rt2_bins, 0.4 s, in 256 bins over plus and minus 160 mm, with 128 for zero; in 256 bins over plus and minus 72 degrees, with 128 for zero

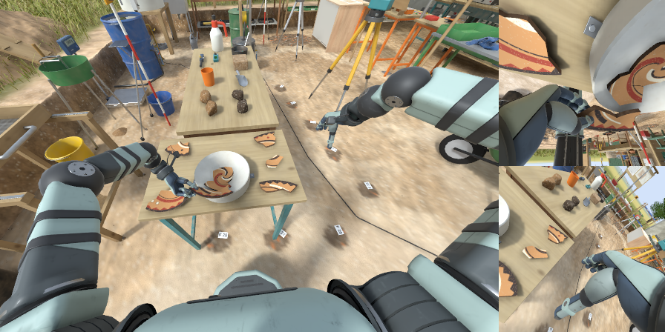R 546 -322 1094, -7 7 -99, 100 -3 -7, 81, tips 13 -10 103, 18 89 104, 3 90 105, -11 90 102. L 488 157 915, -35 -93 -8, 37 -22 90, 3, tips 12 -30 104, 20 -46 104, 6 -45 105, -9 -37 46. Base. Head -6 52. Camera 147 -25 1492, 60 -5 -80, -10 -99 -1

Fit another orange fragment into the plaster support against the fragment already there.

0 128 128 128 128 128 128 0 128 128 128 128 128 128 128 128 128 128 128 128 126 126 121 128 132 126 255 128 128 128 128 128 128 128 128 128 128 128 128 128 128 128 128 128
